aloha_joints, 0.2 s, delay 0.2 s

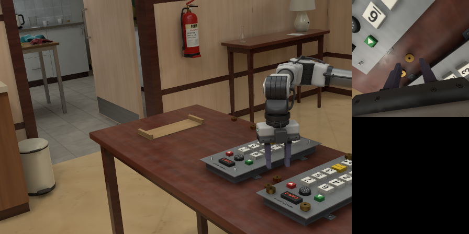R joints 52 97 -83 104 -82 95 -21, 733 -1 59, 0 0 -100, -96 29 0, 42. Torso joints 570. Base. Camera 1336 1007 585, -28 -91 -30, -95 32 -8
[0.912, 1.688, -1.454, 1.808, -1.427, 1.660, -0.370, 0.38, 0.570, 0.000, 0.000, 0.000]

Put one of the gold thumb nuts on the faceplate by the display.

[0.912, 1.668, -1.480, 1.810, -1.452, 1.640, -0.370, 0.38, 0.570, 0.000, 0.000, 0.000]
